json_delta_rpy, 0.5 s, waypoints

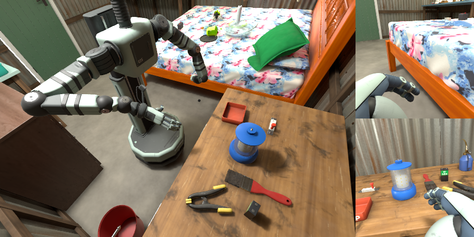R 436 -204 891, 30 77 -56, 93 -36 0, 81, tips 13 -31 89, 18 110 90, 3 110 90, -10 111 88. L 134 553 513, 3 74 -67, 100 -5 -1, 60, tips 13 -3 105, 20 -75 106, 5 -76 105, -8 -34 56. Base. Camera 762 -552 1398, -43 51 -75, 83 55 -10

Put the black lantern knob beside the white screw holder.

{"right": {"position": {"x": 0.5, "y": -0.5, "z": -0.4}, "rotation": {"roll": 0.0, "pitch": 0.1, "yaw": 0.0}, "thumb": {"thumb_x": 0.0, "thumb_y": -0.2, "thumb_z": -0.2}, "index": {"index_x": -0.1, "index_y": 0.0, "index_z": 0.0}, "middle": {"middle_x": -0.1, "middle_y": 0.0, "middle_z": -0.1}, "ring": {"ring_x": 0.1, "ring_y": -0.1, "ring_z": 0.4}}, "left": {"position": {"x": 0.4, "y": -0.7, "z": 0.7}, "rotation": {"roll": 0.1, "pitch": 0.1, "yaw": 0.0}, "thumb": {"thumb_x": 0.0, "thumb_y": -0.5, "thumb_z": 0.1}, "index": {"index_x": -0.2, "index_y": 0.8, "index_z": 0.6}, "middle": {"middle_x": 0.2, "middle_y": -0.5, "middle_z": 0.4}, "ring": {"ring_x": 0.0, "ring_y": 0.0, "ring_z": 0.1}}, "base": {"forward": -48.0, "left": 71.3, "turn_left": -2.6}}
